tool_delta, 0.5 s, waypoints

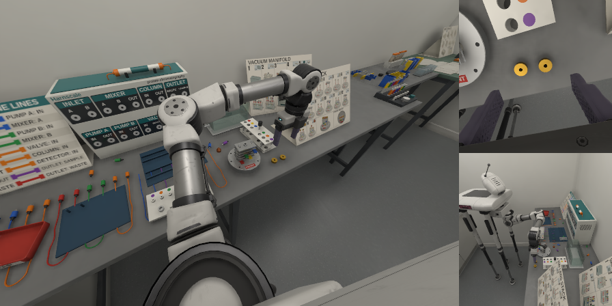R 216 387 456, 0 100 0, 88 0 47, 81. Base. Camera 505, 0 71 70, 100 0 0

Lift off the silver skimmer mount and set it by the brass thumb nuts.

R561359483500500509508 B500500500
